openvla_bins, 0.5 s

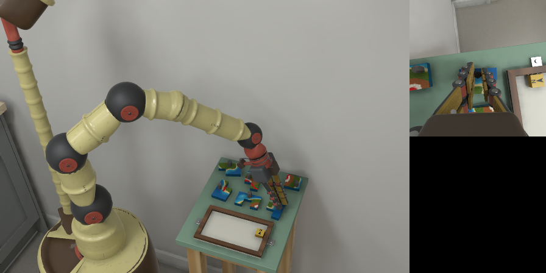R 249 220 1680, 40 80 44, -46 59 -66, 13. Camera 1313, -5 -76 -65

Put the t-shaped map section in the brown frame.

128 120 120 128 128 128 0
